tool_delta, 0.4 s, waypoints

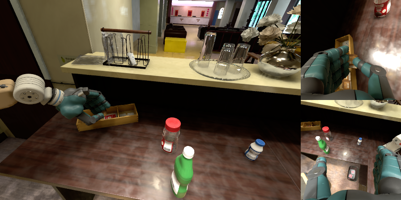R 372 187 22, 2 66 75, 100 -6 3, 156, tips 0 -96 181, 43 93 184, 14 93 184, -14 93 184, -43 93 184. L -228 406 492, 53 70 47, 19 44 -88, 11, tips 0 20 179, 43 -17 183, 14 -17 183, -14 -17 183, -43 -17 183. Camera 1317, 2 56 83, 100 -3 0

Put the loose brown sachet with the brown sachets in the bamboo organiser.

R500500500500500500500 L427472502497507496498t500500501i500501500m500501500r500501500l500501500
